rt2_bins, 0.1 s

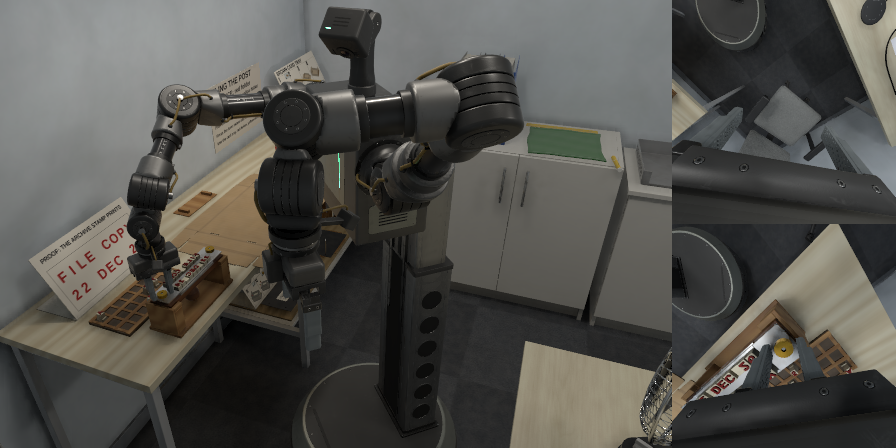R 570 -52 124, 0 0 -100, 94 34 0, 34. L 355 524 453, 0 0 -100, 0 100 0, 110. Base. Camera 499 1115 976, -28 -81 -52, -94 33 -2

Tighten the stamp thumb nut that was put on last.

0 128 128 128 128 128 171 176 128 128 128 128 128 128 0 128 128 128
